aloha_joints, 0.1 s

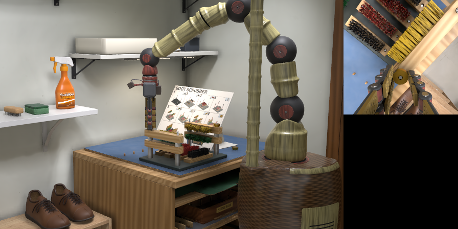R joints -49 8 26 89 -1 56 164, 397 426 175, 0 -1 -100, -91 41 -1, 27. Torso joints 196. Base. Camera -1406 1107 541, 91 -39 -17, -40 -92 1
[-0.864, 0.137, 0.461, 1.559, -0.010, 0.984, 2.864, 0.21, 0.196, 0.000, 0.000, 0.000]

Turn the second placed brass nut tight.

[-0.864, 0.136, 0.462, 1.559, -0.008, 0.978, 2.907, 0.28, 0.196, 0.000, 0.000, 0.000]
